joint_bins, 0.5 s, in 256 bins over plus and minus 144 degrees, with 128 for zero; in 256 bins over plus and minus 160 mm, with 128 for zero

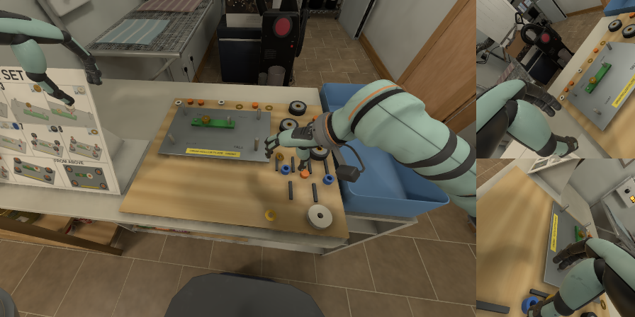R joints 63 49 -35 125 100 -93 38, 442 -58 93, 3 1 -100, 39 92 3, 65, tips 12 0 105, 18 78 105, 3 78 105. L joints 73 112 -24 127 131 -89 65, 418 297 281, 0 0 -100, -98 18 0, 42, tips 12 -12 104, 17 -66 105, 3 -67 105. Torso joints 163. Base. Head 7 42. Camera 194 11 445, 56 9 -82, 12 -99 -3

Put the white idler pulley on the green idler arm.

114 138 138 135 150 126 98 207 128 128 128 128 128 128 128 128 128 128 128 128 128 128 128 128 134 128 128 128 128 128 128 128 128 128 128 128 128 128 128 128
